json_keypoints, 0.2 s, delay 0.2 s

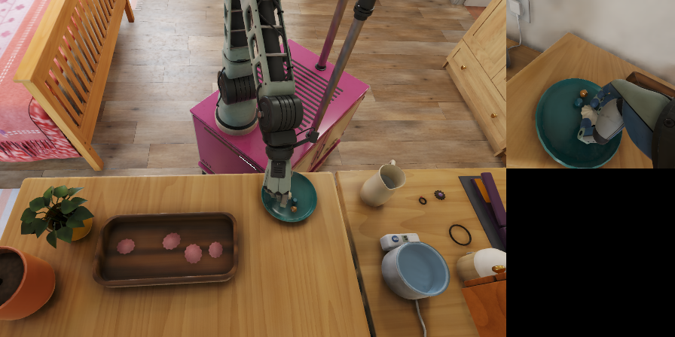R 557 371 11, -12 22 -97, 86 50 1, 14, tips 14 20 90, 14 57 92, 5 36 58, -9 34 51, -18 34 46. Camera 872 475 662, -42 -29 -86, -66 75 7
{"arm": {"points": [571.5, 344.2, 127.3, 542.3, 362.2, 11.0, 571.9, 379.4, 11.3], "thumb": [14.1, 19.9, 90.4], "index": [14.2, 57.1, 91.7], "middle": [5.1, 36.4, 57.9], "ring": [-8.7, 34.4, 51.4], "little": [-18.3, 34.0, 46.2]}}

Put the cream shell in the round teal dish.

{"arm": {"points": [571.1, 344.7, 119.2, 542.8, 363.2, 2.9, 570.6, 379.5, 3.2], "thumb": [15.1, 20.9, 90.4], "index": [14.3, 55.0, 90.9], "middle": [5.1, 36.4, 57.8], "ring": [-8.8, 34.5, 51.3], "little": [-18.0, 34.1, 46.2]}}
